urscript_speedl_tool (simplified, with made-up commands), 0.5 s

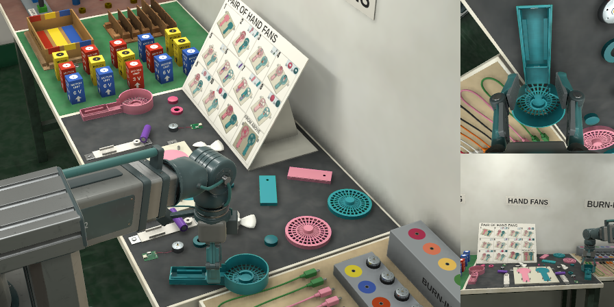R -42 1049 1106, 0 100 -4, 3 4 100, 52. Camera 1084, -1 58 82, 100 1 0

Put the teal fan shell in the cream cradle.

speedl(in_tool([-0.001, 0.000, 0.018, 0.00, 0.00, 0.00]), a=5)
rq_move(118)
